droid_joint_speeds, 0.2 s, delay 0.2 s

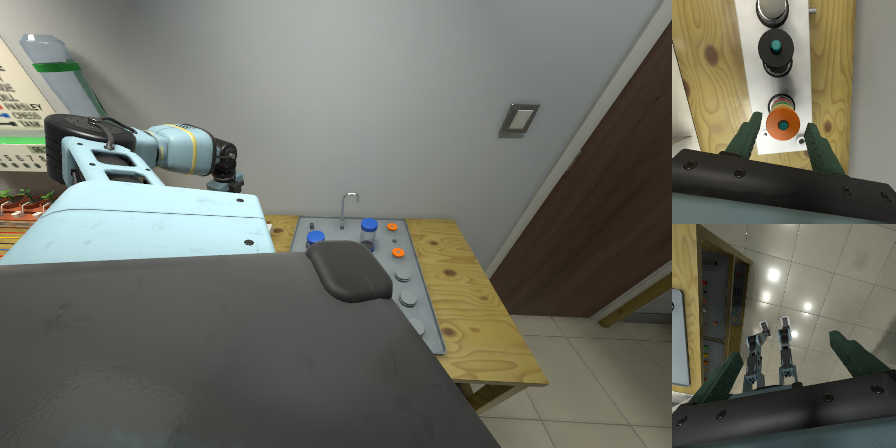R joints 106 39 -56 131 -71 115 -85, 325 -168 348, 0 0 -100, 0 -100 0, 110. L joints 89 121 -98 76 -82 67 -91, 41 817 155, -12 12 -99, 70 71 0, 54. Torso joints 460. Base. Head 66 39. Camera 115 78 608, 32 71 -63, 91 -41 0

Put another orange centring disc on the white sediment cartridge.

[0.00, 0.00, 0.00, 0.00, 0.00, 0.00, 0.01, 0.00, -0.06, 0.05, 0.15, 0.01, 0.02, 0.10, -0.03, 0.50, 0.000, 0.000, 0.000, 0.00, 0.00, 0.00]
